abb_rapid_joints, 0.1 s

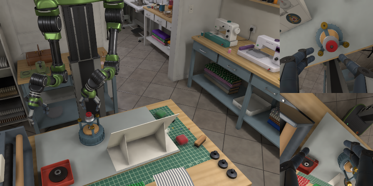R joints 25 0 123 -14 -85 -162, 441 -422 1070, -1 0 -100, -68 73 1, 90, tips 0 -54 146, 12 53 146, -12 53 147. L joints -31 27 88 42 -107 108, 503 -119 1086, 0 1 -100, -47 -88 -1, 63, tips 0 41 145, 12 -40 147, -12 -38 146. Torso joints 779. Base. Camera 1696 -335 1971, -76 35 -55, 42 91 0
T_ROB_R: MoveAbsJ [25.3,-0.5,122.6,-14.0,-84.8,-161.6], vmax, fine, tool0;
T_ROB_R: g_MoveTo 89.6;
T_ROB_R: Set_thumb [0.0,-54.0,145.6];
T_ROB_R: Set_index [11.5,52.6,146.3];
T_ROB_R: Set_middle [-11.5,52.8,146.7];
T_ROB_L: MoveAbsJ [-31.4,26.7,87.8,41.6,-106.5,108.3], vmax, fine, tool0;
T_ROB_L: g_MoveTo 63.3;
T_ROB_L: Set_thumb [0.0,41.5,145.4];
T_ROB_L: Set_index [11.5,-40.1,146.8];
T_ROB_L: Set_middle [-11.5,-37.6,146.4];
Set_torso [779.3];
Set_base [0.0,0.0,0.0];

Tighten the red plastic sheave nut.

T_ROB_R: MoveAbsJ [25.2,-0.3,122.4,-14.0,-84.7,-161.6], vmax, fine, tool0;
T_ROB_R: g_MoveTo 89.9;
T_ROB_R: Set_thumb [0.0,-54.3,145.6];
T_ROB_R: Set_index [11.5,52.1,146.1];
T_ROB_R: Set_middle [-11.5,53.1,146.7];
T_ROB_L: MoveAbsJ [-28.4,21.0,98.7,40.4,-106.7,117.2], vmax, fine, tool0;
T_ROB_L: g_MoveTo 89.5;
T_ROB_L: Set_thumb [0.0,54.5,145.4];
T_ROB_L: Set_index [11.5,-53.1,146.5];
T_ROB_L: Set_middle [-11.5,-52.8,146.2];
Set_base [-0.1,0.1,0.0];
